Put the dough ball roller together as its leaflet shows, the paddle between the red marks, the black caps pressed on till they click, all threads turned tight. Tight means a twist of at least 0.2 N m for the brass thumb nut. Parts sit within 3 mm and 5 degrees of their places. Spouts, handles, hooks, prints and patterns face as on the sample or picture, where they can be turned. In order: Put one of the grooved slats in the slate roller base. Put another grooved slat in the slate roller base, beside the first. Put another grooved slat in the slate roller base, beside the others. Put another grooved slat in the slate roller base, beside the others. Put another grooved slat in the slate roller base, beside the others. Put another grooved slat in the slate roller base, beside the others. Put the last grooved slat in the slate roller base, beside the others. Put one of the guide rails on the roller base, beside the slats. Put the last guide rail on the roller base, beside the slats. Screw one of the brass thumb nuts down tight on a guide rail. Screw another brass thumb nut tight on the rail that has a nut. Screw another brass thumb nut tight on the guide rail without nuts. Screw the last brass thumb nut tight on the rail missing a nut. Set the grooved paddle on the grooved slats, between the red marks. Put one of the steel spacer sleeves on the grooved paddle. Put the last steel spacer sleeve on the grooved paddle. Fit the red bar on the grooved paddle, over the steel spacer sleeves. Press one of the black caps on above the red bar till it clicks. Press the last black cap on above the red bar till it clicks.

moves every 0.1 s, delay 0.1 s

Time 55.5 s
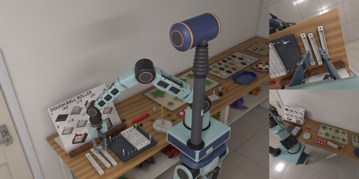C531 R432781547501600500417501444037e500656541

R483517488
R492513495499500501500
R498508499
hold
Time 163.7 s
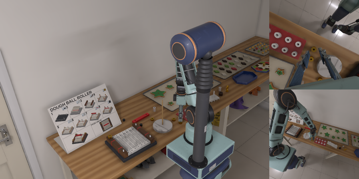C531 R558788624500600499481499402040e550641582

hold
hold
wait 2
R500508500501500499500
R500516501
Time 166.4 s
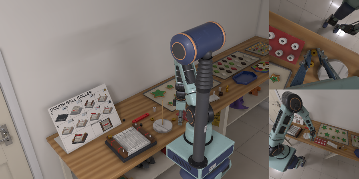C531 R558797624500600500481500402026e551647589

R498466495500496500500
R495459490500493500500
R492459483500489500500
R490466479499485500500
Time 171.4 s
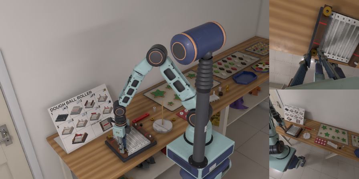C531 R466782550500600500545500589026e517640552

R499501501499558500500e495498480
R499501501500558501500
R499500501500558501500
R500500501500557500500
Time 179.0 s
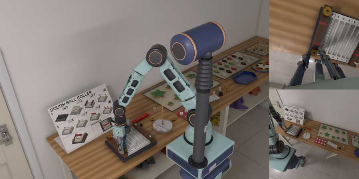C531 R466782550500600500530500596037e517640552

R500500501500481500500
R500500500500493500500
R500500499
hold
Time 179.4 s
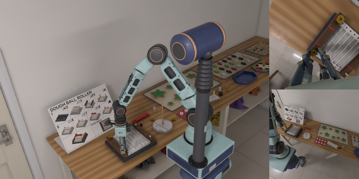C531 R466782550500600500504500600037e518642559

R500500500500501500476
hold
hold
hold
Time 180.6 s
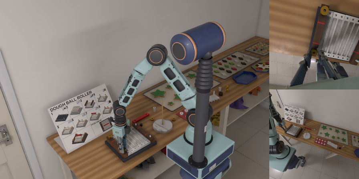C531 R466782550500600500553500585026e517641555

R500500501499558500500
R500500501500558500500
R500500500500559500500
R500500501500559500500
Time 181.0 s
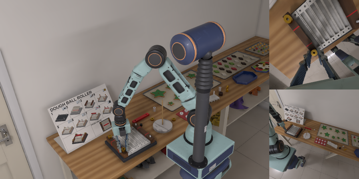C531 R466782550500600500599500514026e516640548

R500500501500559500500e495499478
R500500500500558500500
R500500500500558500500
R500500500500558500500
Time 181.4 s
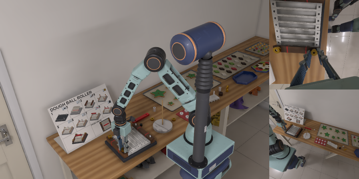C531 R466783550500600500574500433026e514639539

R500500500500558500500
R500500500499559500500
R500500500499559500500
R500500500499559500500e495504478
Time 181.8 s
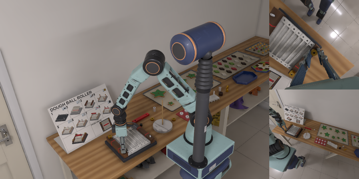C531 R466783550500600500496500400026e512640532

R500500500499559500500
R500500500500558500500
R500500500499558500500
R500500500499559500500
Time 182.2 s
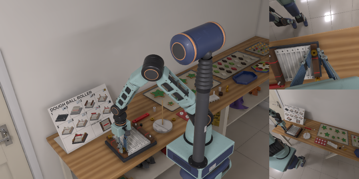C531 R466783550500600500421500439026e510641523

R500500500500559500500
R500500499500559500500e494508476
R499501500500558500500
R499501500500559500500
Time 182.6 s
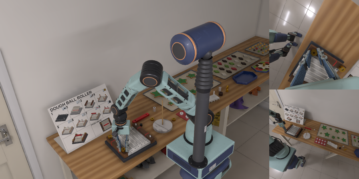C531 R467783551500600500403500523026e508644515

R499501500500558500500
R499501500499558500500e495513477
R499501500499559500500
R499501500500559500500
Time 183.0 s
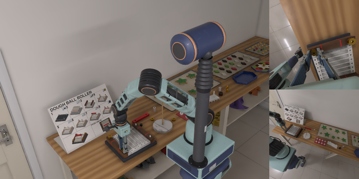C531 R467783551500600500455500589026e506649505

R499501500500558500500
R499501500499558500500e494517479
R499501500499557500500
R499501500500549499500
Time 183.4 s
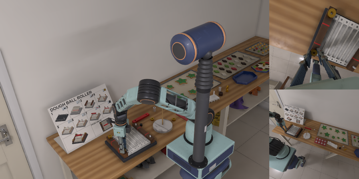C531 R467783551500600500540500592026e504655496

R499501500500537499500
R499501500500521500500
R499501500500507500500
hold
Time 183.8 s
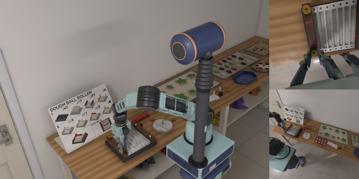C531 R467783551500600500576500565025e503660491

hold
R499501500500499500512
hold
hold
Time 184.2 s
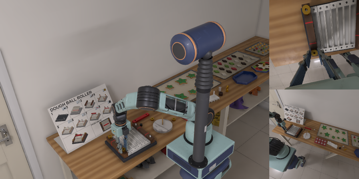C531 R466783551500600500576500565034e503660491

R501500501500500500500
R501500500500493500500
R501500500500479500500
R501500500500464500500e502492509
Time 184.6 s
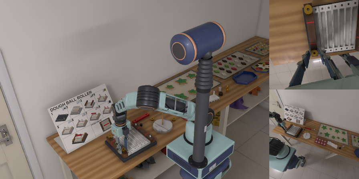C531 R466783551500600500571500571038e503659491

R500500500501453500500
R500500500501447500500
R500500500501445500500
R500500500500444500500
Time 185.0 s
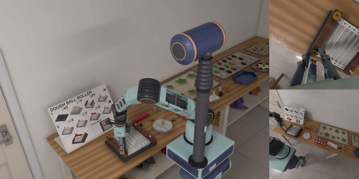C531 R466783551500600500507500600038e504655497

R500499500500444500500e505487520
R500499500500444501500
R500500500500444500500
R500500500501444500500
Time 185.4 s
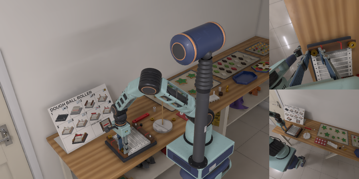C531 R466783550500600500431500572038e506648506

R500500500501444500500
R500499500500445500500e504491519
R500500500500445500500
R500500500500445500500
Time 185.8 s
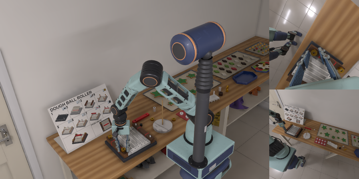C531 R466783550500600500400500497038e508644515

R501500500500444500500
R500499500501444500500
R500500500501444500500
R500500500500444500500e504496517
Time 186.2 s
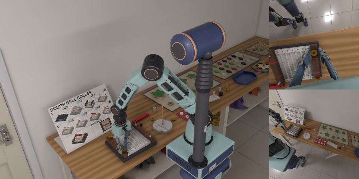C531 R466783550500600500436500423038e510641523

R501500500500444500500
R500500500500444500500
R500500500501444500500
R500500500501445500500
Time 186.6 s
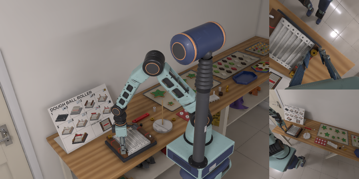C531 R466783550500600500514500401038e512640531

R500500500500445500500
R500500500500445500500
R500500501500444500500e504500515
R501500500501444500500
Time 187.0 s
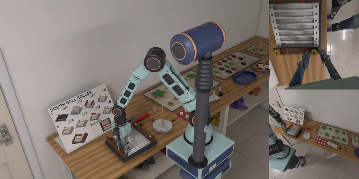C531 R466783550500600500583500444038e514639539

R500500499501444500500
R500500500501444500500
R500500501500444499500
R501500500500445499500
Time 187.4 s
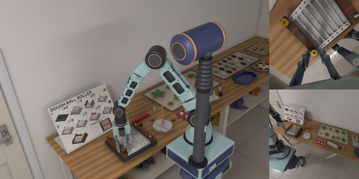C531 R466783550500600500597500524038e515639546

R500500500500444500500
R500500500500444500500
R500500500500445500500e503503516
R500500500500449500500
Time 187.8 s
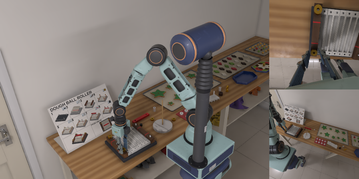C531 R466783550500600500547500588038e517641555

R501501499500458500500e505506522
R501501500500472500500e505507523
R500500501500488500500
hold
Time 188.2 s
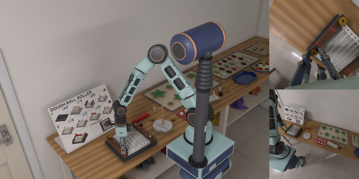C531 R466783550500600500495500600038e519643563

hold
hold
R500500500500500500476
R500500500
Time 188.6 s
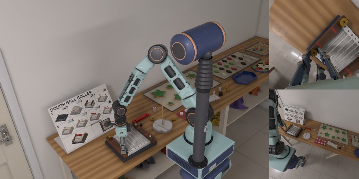C531 R466783550500600500495500600038e519643563

hold
hold
hold
hold
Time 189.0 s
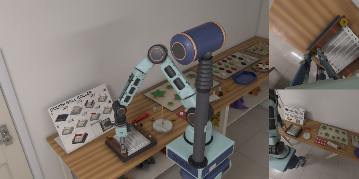C531 R466783550500600500494500600025e519643563

R500500500500508500500
R500500500500521500500
R500500500500535500500
R500500501500547500500
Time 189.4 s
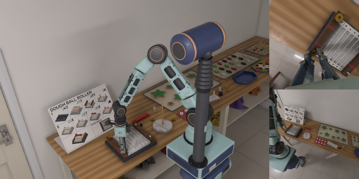C531 R466783550500600500515500599024e519643562

R500500501500554500500
R500500501500556501500
R500500501500556501500
R500500501499556500500
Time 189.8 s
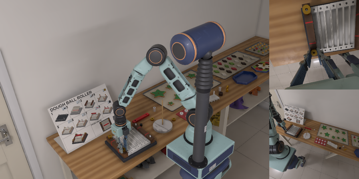C531 R466783550500600500582500558024e517641555

R500500501499556500500
R500500501500557500500
R500500501500556500500e496498478
R500500501500556500500
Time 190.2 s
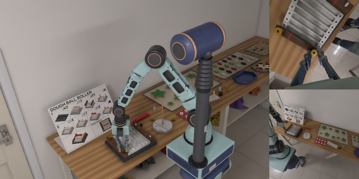C531 R466783550500600500598500478024e515640548

R500500501500556500500
R500500501500556500500
R500500501500556500500
R500500501500557500500
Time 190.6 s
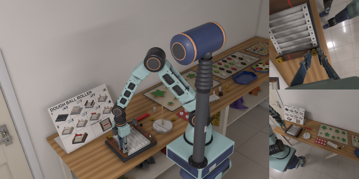C531 R466783550500600500549500413024e514639540

R500500500499556500500
R500500500499555500500
R500500500499556500500e495502480
R500500500499557500500
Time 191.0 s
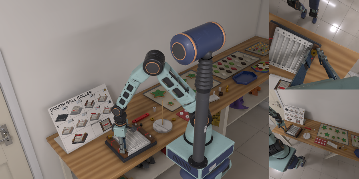C531 R466783550500600500468500405024e512640532

R500500500499555500500
R500500500499555500500
R500500500499556500500
R500500500499556500500
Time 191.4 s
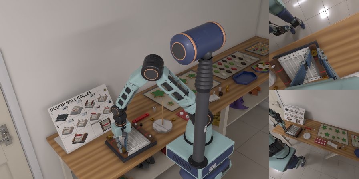C531 R466783550500600500408500460024e510641524

R500500500499555501500e496506480
R500500500499555501500
R499500500500556500500
R499500500500556500500
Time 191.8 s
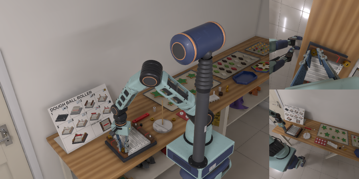C531 R467783550500600500409500542024e508644515

R499500500500556500500
R499500500499556500500
R499500500499555500500e495513478
R499500500499556500500
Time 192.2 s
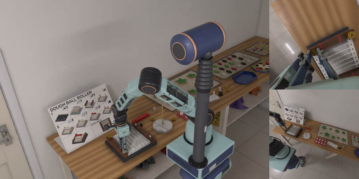C531 R467783551500600500470500595024e506648507

R499500500500556500500
R499500500499556500500
R499500500499550500500
R499500500499542500500e495513485
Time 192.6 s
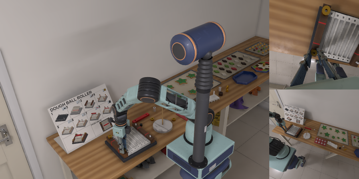C531 R467783551500600500550500587024e504654497

R499500500499529500500
R499500500500513500500
hold
hold
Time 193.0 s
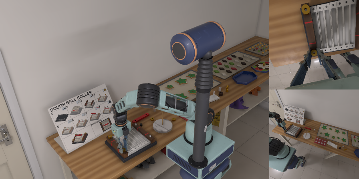C531 R467783551500600500577500564024e503658493

R499500501500499500513
hold
hold
hold
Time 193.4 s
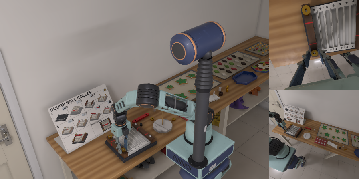C531 R466783551500600500577500564037e503658493

R501501499500497500500
R501501500500485500500
R501500500500471500500
R500500500500458500500
